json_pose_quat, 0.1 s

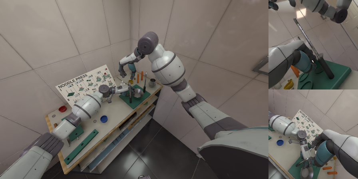R 612 -107 1164, 0 0 -100, 71 71 0, 40, tips 22 28 153, 33 88 155, 9 88 154. L 661 -147 916, 4 -65 -76, -5 76 -65, 0, tips 21 -46 152, 34 -64 155, 10 -66 154. Base. Head -15 46. Camera 121 -21 1539, 67 -18 -72, -26 -97 0
{"right": {"position": [0.612, -0.107, 1.164], "rotation": [0.000, -0.384, -0.923, 0.002], "gripper": 0.040, "thumb": [0.022, 0.028, 0.153], "index": [0.033, 0.088, 0.155], "middle": [0.009, 0.088, 0.154]}, "left": {"position": [0.661, -0.147, 0.916], "rotation": [0.010, -0.033, 0.937, -0.348], "gripper": 0.000, "thumb": [0.021, -0.046, 0.152], "index": [0.034, -0.064, 0.155], "middle": [0.010, -0.066, 0.154]}, "base": [0.000, 0.000, 0.000], "head": [-0.261, 0.798]}

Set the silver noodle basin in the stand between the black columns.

{"right": {"position": [0.612, -0.107, 1.163], "thumb": [0.022, 0.027, 0.153], "index": [0.033, 0.089, 0.154]}, "left": {"position": [0.661, -0.147, 0.915], "rotation": [0.009, -0.033, 0.936, -0.352], "thumb": [0.024, -0.067, 0.144], "index": [0.031, -0.053, 0.150], "middle": [0.008, -0.056, 0.149]}}
